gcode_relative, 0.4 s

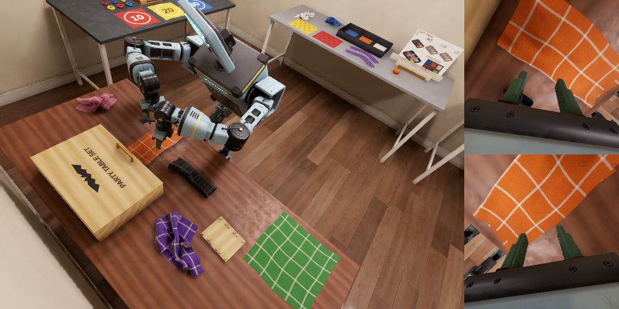R 509 -91 84, 1 12 -99, 88 -47 -5, 50. L 583 39 85, 2 -13 -99, -90 -43 4, 50. Base. Camera 1074 667 1005, -57 -29 -76, -63 75 19

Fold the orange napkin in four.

T1 G91 G1 X17.1 Y0.8 Z-11.5 A1.4 B-2.0 C12.8 S50.0
T2 G91 G1 X-18.8 Y-8.5 Z-10.5 A-1.2 B-2.3 C-14.9 S50.0
